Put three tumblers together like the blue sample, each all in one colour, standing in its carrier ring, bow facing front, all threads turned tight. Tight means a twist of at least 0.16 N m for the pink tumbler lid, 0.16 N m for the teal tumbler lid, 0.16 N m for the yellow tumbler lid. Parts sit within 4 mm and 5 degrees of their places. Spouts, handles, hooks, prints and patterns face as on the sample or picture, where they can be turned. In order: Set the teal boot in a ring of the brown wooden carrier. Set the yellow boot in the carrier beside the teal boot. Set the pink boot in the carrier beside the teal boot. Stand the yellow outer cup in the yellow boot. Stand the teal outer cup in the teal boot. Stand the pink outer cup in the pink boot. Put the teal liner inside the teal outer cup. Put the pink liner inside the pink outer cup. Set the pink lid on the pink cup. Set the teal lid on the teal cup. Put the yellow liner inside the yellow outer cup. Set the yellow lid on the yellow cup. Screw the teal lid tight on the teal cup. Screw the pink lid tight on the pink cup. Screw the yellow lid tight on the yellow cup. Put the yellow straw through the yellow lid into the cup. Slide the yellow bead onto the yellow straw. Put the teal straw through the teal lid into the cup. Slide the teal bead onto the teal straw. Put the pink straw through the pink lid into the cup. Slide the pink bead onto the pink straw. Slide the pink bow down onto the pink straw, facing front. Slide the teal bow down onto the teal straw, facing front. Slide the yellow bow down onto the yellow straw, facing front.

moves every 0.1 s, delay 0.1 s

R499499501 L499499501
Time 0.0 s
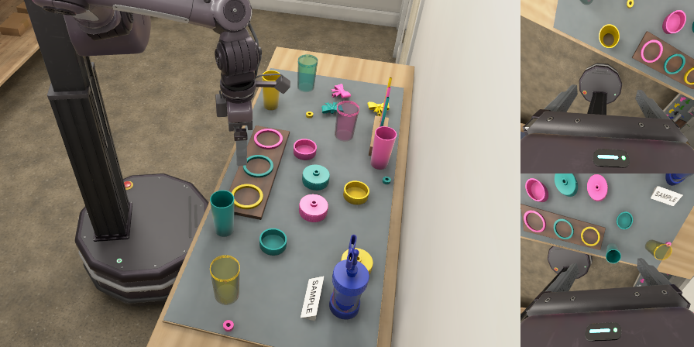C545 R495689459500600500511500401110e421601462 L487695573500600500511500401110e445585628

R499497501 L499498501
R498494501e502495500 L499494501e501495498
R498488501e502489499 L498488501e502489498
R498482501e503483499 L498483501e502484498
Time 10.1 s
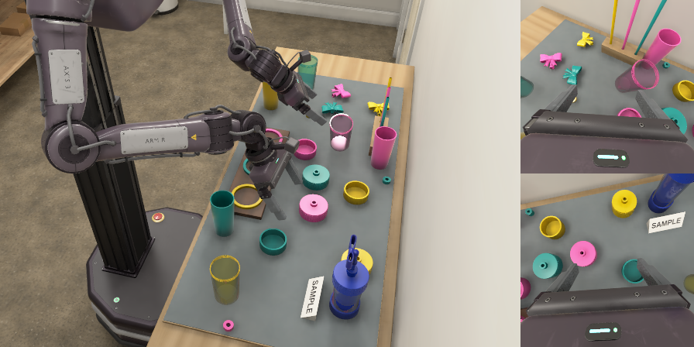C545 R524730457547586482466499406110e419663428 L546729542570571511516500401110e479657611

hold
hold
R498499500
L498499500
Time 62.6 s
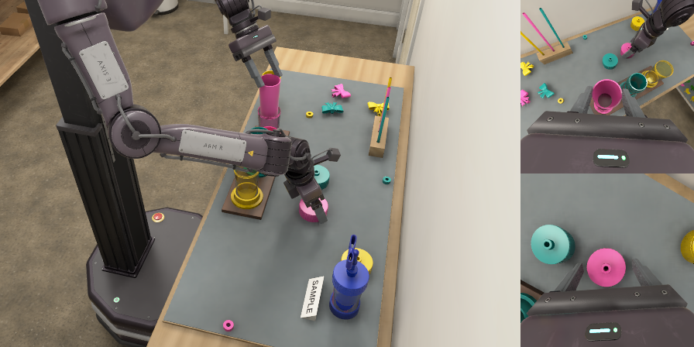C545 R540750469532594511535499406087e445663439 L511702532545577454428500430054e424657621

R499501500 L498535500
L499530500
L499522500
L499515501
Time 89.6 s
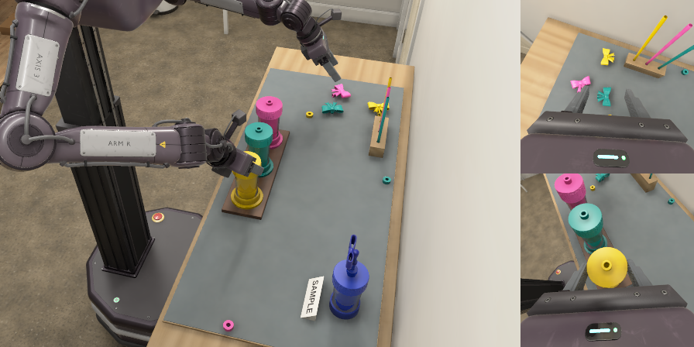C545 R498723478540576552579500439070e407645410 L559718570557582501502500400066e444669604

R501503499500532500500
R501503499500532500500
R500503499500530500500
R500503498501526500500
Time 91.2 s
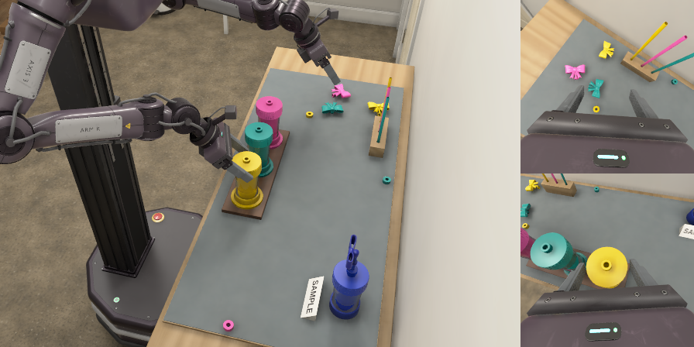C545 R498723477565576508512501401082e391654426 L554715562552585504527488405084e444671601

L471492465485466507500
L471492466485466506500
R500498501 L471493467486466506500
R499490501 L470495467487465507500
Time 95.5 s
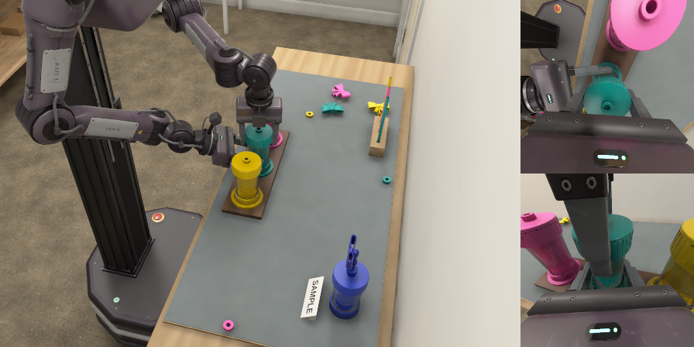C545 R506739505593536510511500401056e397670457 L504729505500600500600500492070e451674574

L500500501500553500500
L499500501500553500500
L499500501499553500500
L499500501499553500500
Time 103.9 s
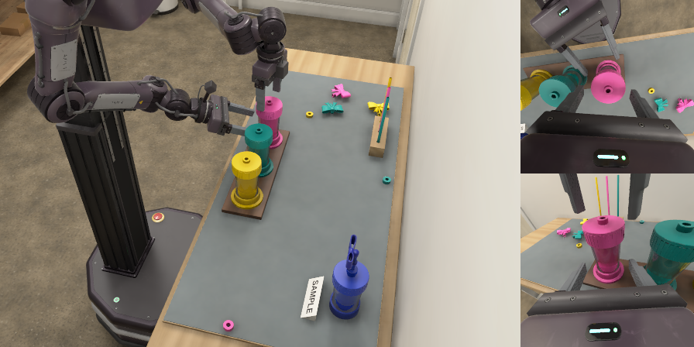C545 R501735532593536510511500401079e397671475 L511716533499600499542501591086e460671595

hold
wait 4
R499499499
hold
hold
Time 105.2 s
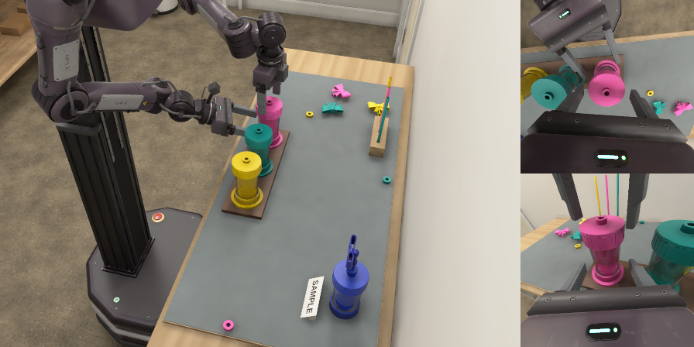C545 R505736532593536510511500401079e400671476 L511720533500600500541500591086e457672593

R516506501 L499518500
R511504501 L498514499
R506502501 L498507499
hold
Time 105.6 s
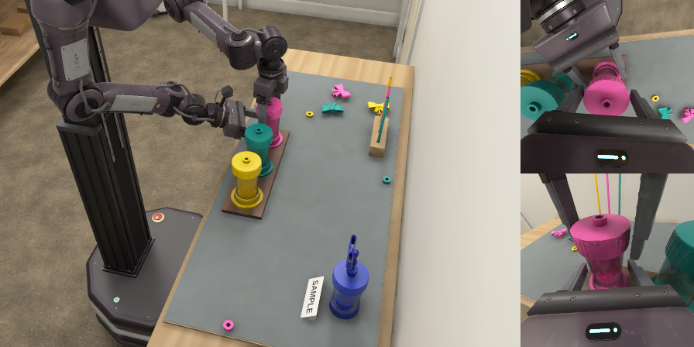C545 R512739533593536511512500401068e406672479 L511728533500600500540500591082e450674586

hold
hold
hold
hold
L499499500500511500500
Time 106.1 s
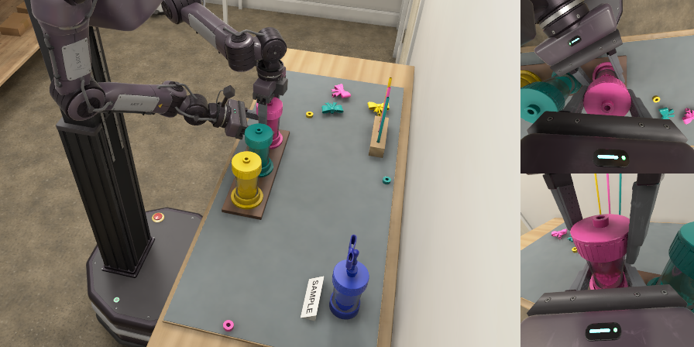C545 R513739533593536511512500401056e406672479 L511729533500600500541500591070e449674585

L499500500500524500500
L499500500500538500500
L499500500500548500500
L499500500500553500500
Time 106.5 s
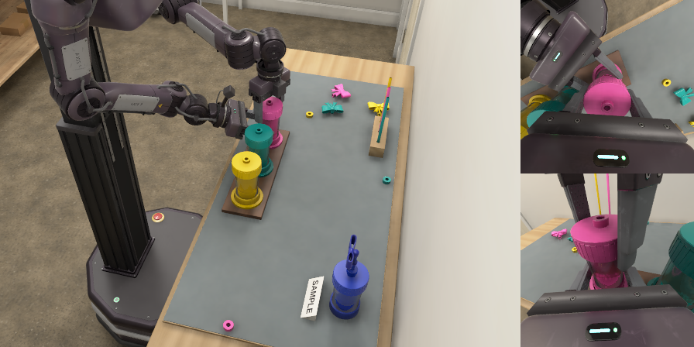C545 R513739533593536511512500401056e407672479 L511729533500600500576500565070e447674585

L499500500500553500500
L499500500500553500500
L499500500500553500500
L499500500500553500500
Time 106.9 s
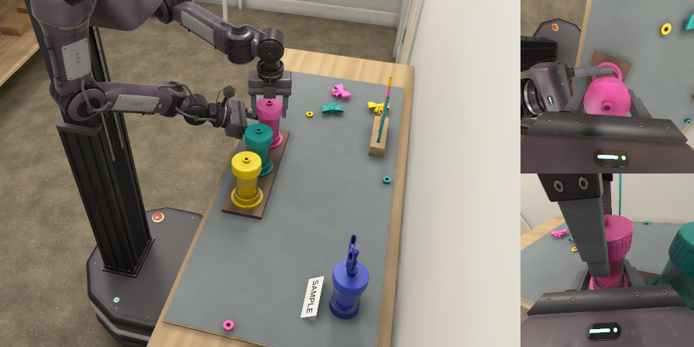C545 R513739533593535511512500401056e407672479 L511729533500600500599500490070e442674585

L499500500500553499500
L498500500500553499500
L498500500501553500500
R499500499 L499501500501553500500
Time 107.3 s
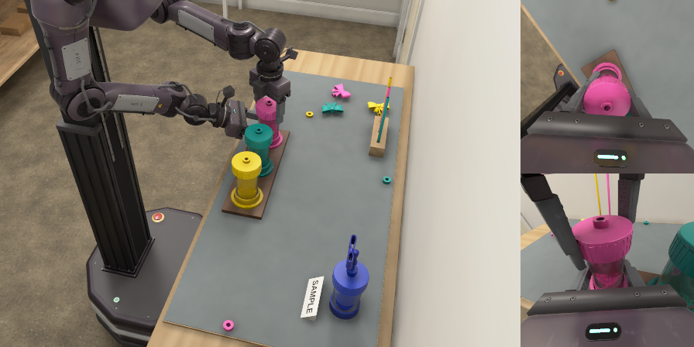C545 R513739533593535511512500401056e407672479 L511729533500600500561499421070e438674585

L499501500500553500500
L498501501500553500500
L498501501501553500500
L499501501501553500500
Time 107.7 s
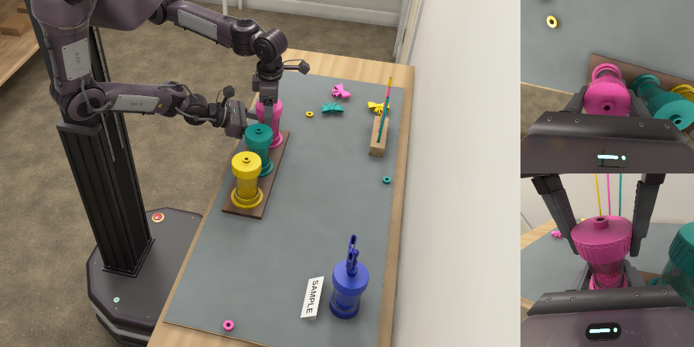C545 R513739533593535511512500401056e407672479 L511729533500600499484499401070e436673584

L499501501501553500500
L499501501500553500500
L499501501500553500500
L499501501501553500500
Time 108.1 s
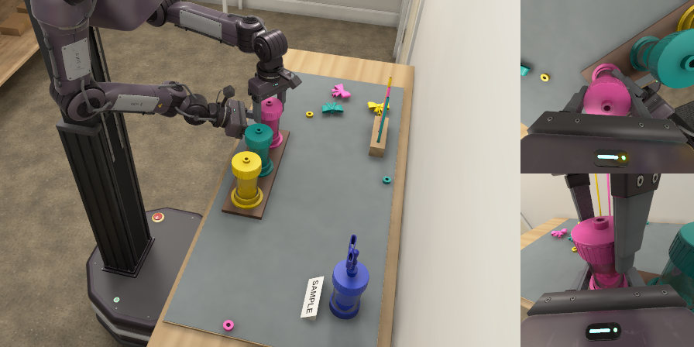C545 R513739534593536511512500401056e406672479 L511729533500600499417500444070e435674581

L499501501501553500500
L499501501500553500500
L499501501500553500500
L499501501501553500500
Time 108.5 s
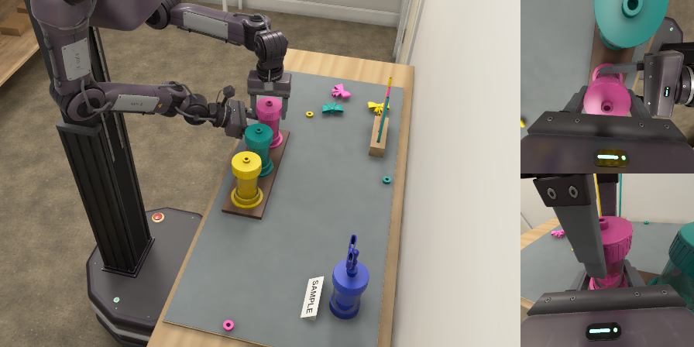C545 R513739534593536511512500401056e406672479 L511729533500600500402500522070e436674578

L499501501501553500500
L499501501500553500500
L499501501500553500500
L500501501501553500500e506500494
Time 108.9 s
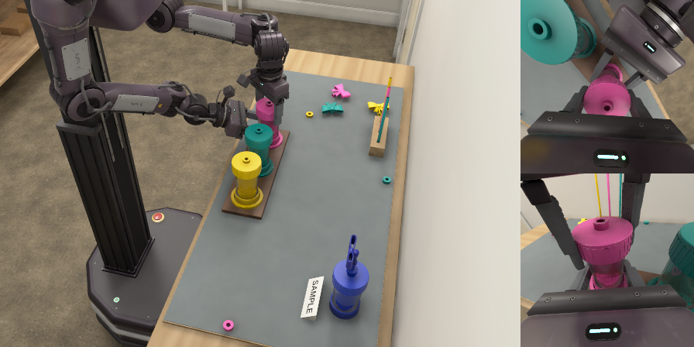C545 R513739534593536511512500401056e406672479 L511730533500600500449501586070e439674574

L500501501501552500500e503500500
L500501501500553500500e502500502
L500501501500553500500e502500501
L500501501500553500500e502501501
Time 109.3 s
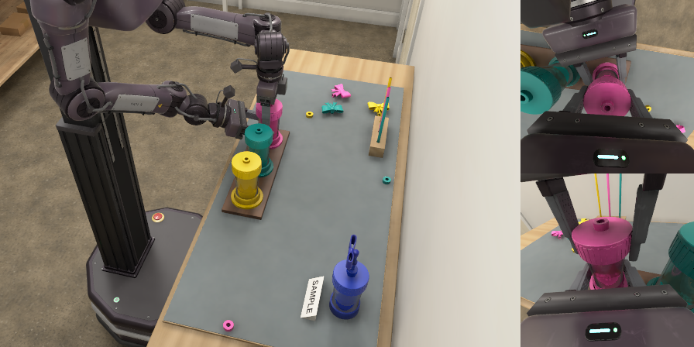C545 R513739533593536511512500401056e407672479 L511730533500600500528500596070e440674573

L499501500501551500500
L499501500501542500500e503501500
L499501500500531500500
L499501501500520500500
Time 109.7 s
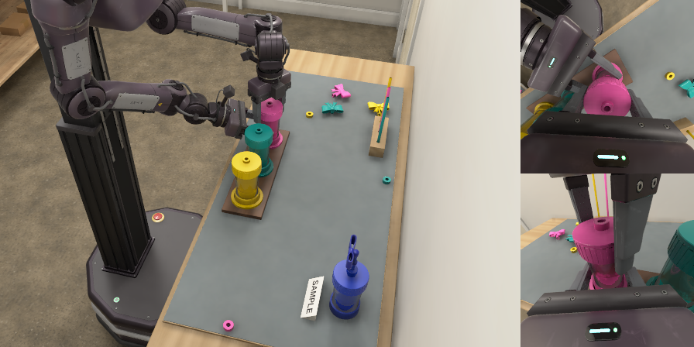C545 R513739533593536509509500400056e406672480 L511730533500600500580500560070e441674572

R499500500500497500500 L500501499500510500500
hold
hold
R499499500500497500520 L499500500500503500513
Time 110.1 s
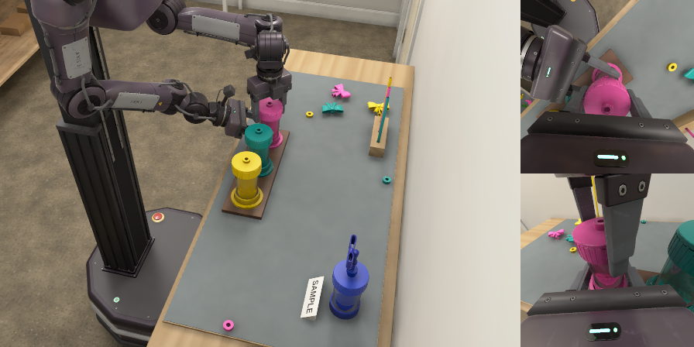C545 R513739533593536508509500400056e407672481 L511730533500600500586500551070e441674571

hold
L499499501
hold
hold
hold
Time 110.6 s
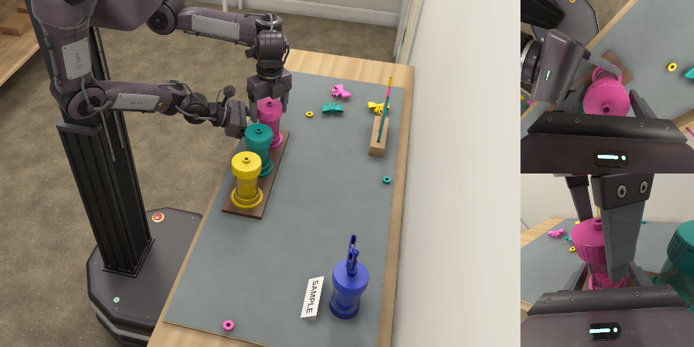C545 R513740533593536509510500400076e406672480 L511730534500600500587500550083e440674571

hold
R497499500500499499509
R489498500
R479497499
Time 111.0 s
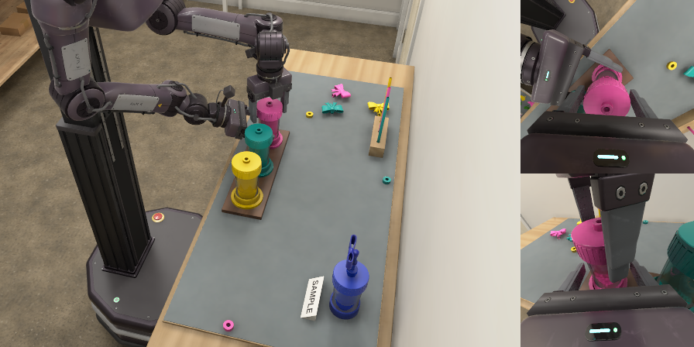C545 R513739533593536511511500401085e406672479 L511730534500600500587500549083e440674571

R466494499496498500500
R458489499490494499500 L499499499500499500500
R459483498479488498500 L499500499500491500500
R466477496469482497500e487496461 L499499499500480500500
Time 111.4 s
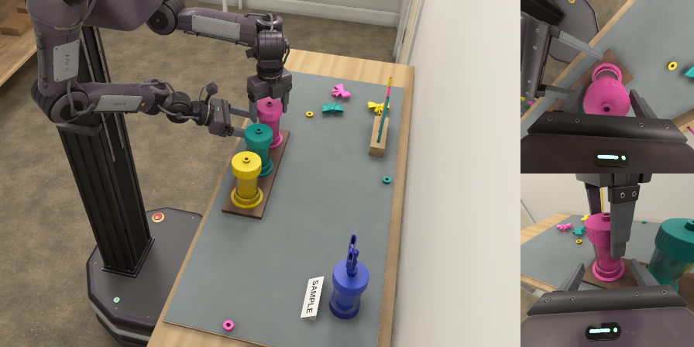C545 R499737533592536512516493402085e397671474 L511730534500600500587500549083e440674571

R476475491464480499500e495496456 L499497500500467500500
R484475485462480501500 L500494500500456499500
R492477480462480502500 L499489500500452500500
R496479477463480503500 L499483500500451500500
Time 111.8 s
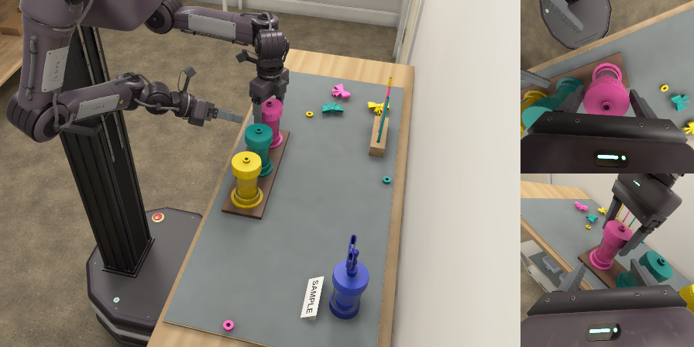C545 R488726528588543518541446426085e393668455 L511729534500600500555500584083e438674573

R501481474464480504500 L499479500500451500500
R504483473465479506500 L498478499499453499495
R506486473467479507500 L492482491494459497500
R507488472468478508500 L487487483488465494500
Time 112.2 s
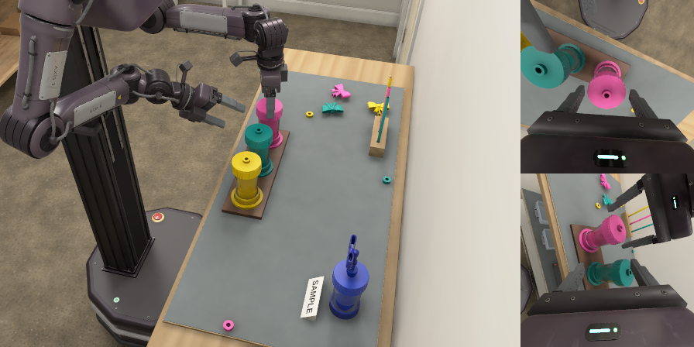C545 R488718517580558517561423481085e397665440 L511720533501600499484501599083e433673571

R508490473470477510500 L484490480485468493500
R507491473472477511500 L484490478483468494500
R507493473474476512500 L484491477481468495500
R508496474477475513500 L484492477480468496500
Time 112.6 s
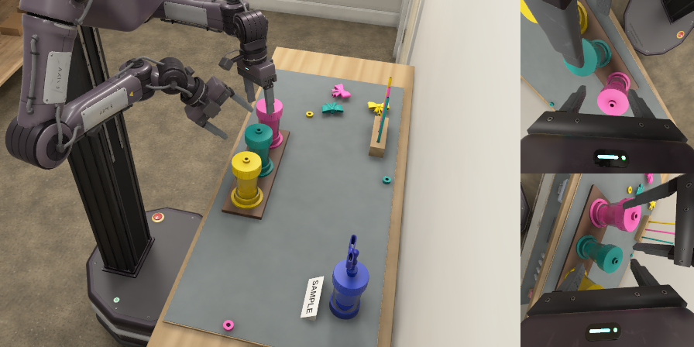C545 R492713505565575512567436537085e405662430 L505715524515597482438523575078e425671584

R507497477480477513500e492498500 L485493479480471498500e517487558
R505498479483478513500e476511526 L486494481481474499500e522488544
R502500481485478513500e470520549 L486496481481475499500e521490530
R501501479487477513500e476523566 L486497482481475500500e511494515
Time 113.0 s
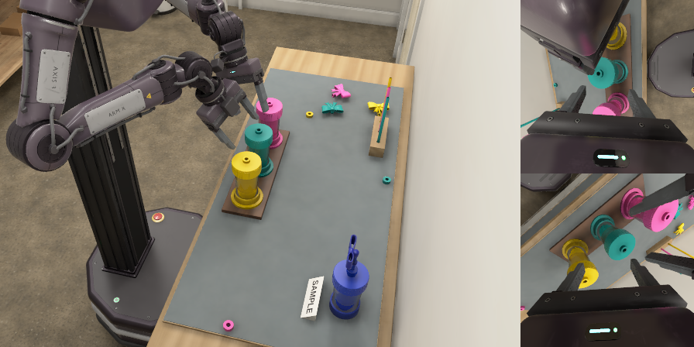C545 R496712494546588506555466576085e404662430 L499712514531588465415542531078e431666609

R501503479489476514500e490521574 L485498483480474501500e495499500
R502505477489474516500e507518576 L485499480477473501500
R501505479491473518500 L485501478475472502500
R501504482494474517500 L485503478473473502500
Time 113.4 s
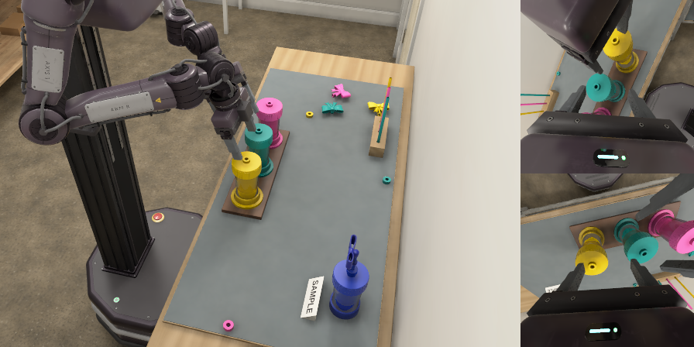C545 R497713485525597502527491596085e398671461 L492711506547575454412544482078e430665611

R500504485497476514500 L485506477472474502500
R500503489498483510500 L485510476472476503500
R499502493499489507500 L487514475471478502500
R499501496 L491522475472480501500
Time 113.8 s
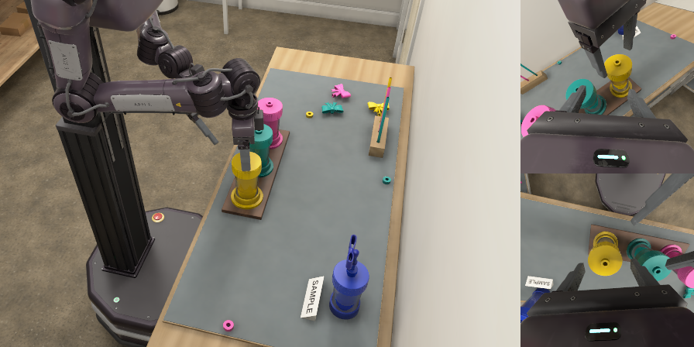C545 R497715478503600500494500600085e409673478 L487714495564557449428523435078e416665601

L496529477476484500500
L504534481485491498500
L510534485494497496500
L511527492500500497500
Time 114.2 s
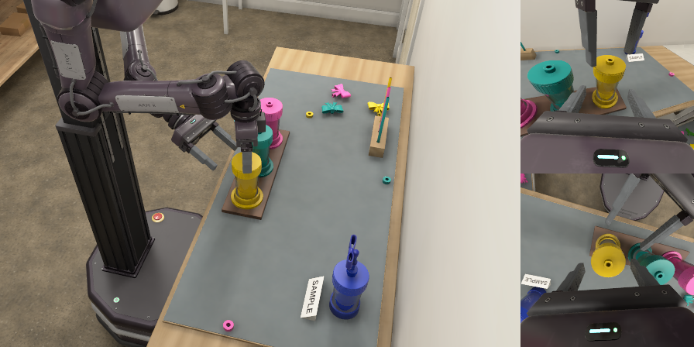C545 R497716477500600500489500599085e411673479 L485727485577538449446497416078e413667585

L509517497502502498500
L504507500502502499500
hold
hold
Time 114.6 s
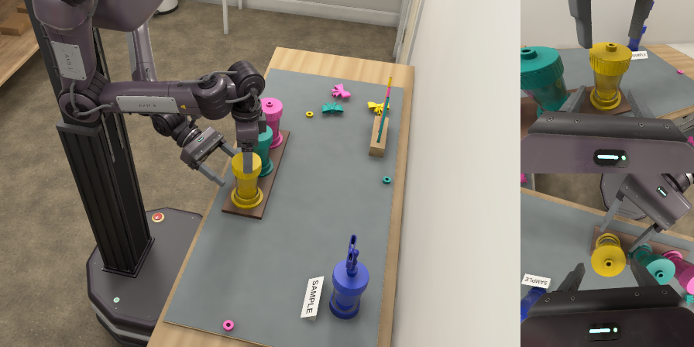C545 R497716477500600500490500599085e410673479 L490735482578536449445500416078e418669579

hold
hold
hold
hold
hold
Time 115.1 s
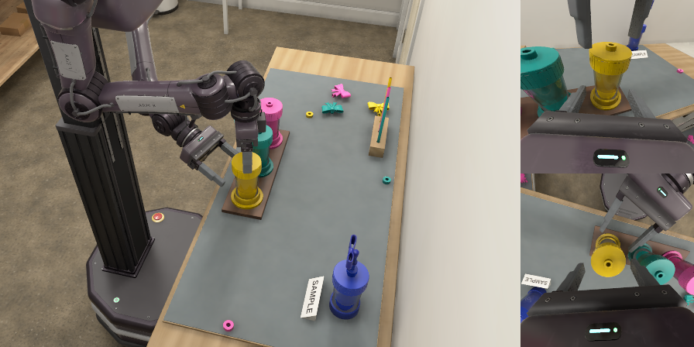C545 R497716477500600500490500599085e410673479 L489735482578536449445500417078e418669580

R499499502
hold
hold
R500501500 L500501500
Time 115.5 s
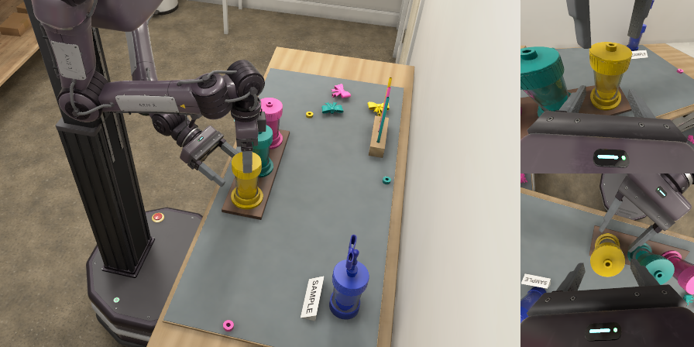C545 R497716477500600500490500599085e410673479 L489735483578536449445500417078e418669580

R499509501 L506503496
R499518501 L513505491
R499522501 L516507489
R500522501500500500475 L516507488500500500469
